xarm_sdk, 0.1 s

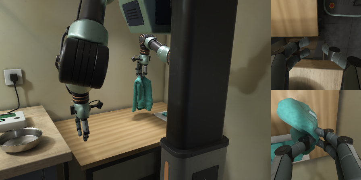R 602 -182 278, 24 2 -97, 97 9 24, 0, tips 0 -8 145, 12 5 148, -12 4 147. L 209 277 142, 14 -5 -99, -99 1 -14, 22, tips 0 20 145, 12 -19 147, -12 -19 146. Base. Camera -580 445 520, 87 -43 -24, -44 -90 1
right.set_servo_cartesian([601.9, -182.3, 277.7, 166.1, -0.1, 95.2])
right.set_gripper_position(0)
right.move_thumb(0.0, -8.3, 144.7)
right.move_index(11.5, 5.3, 147.5)
right.move_middle(-11.5, 4.3, 146.6)
left.set_servo_cartesian([209.1, 276.7, 141.8, -172.1, -3.1, -90.7])
left.set_gripper_position(151)
left.move_thumb(0.0, 20.4, 145.3)
left.move_index(11.5, -19.3, 146.5)
left.move_middle(-11.5, -18.8, 146.4)
base.move(0.0, 0.0, 0.0)

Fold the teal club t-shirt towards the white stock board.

right.set_servo_cartesian([601.9, -181.9, 277.8, 166.1, -0.1, 95.2])
right.move_thumb(0.0, 19.1, 127.3)
right.move_index(11.5, -19.7, 133.7)
right.move_middle(-11.5, -17.1, 134.2)
left.set_servo_cartesian([209.2, 277.0, 141.7, -172.0, -3.0, -90.7])
left.set_gripper_position(153)
left.move_thumb(0.0, 20.8, 145.5)
left.move_index(11.5, -19.9, 146.7)
left.move_middle(-11.5, -18.9, 146.4)
base.move(-0.1, 0.2, 0.0)
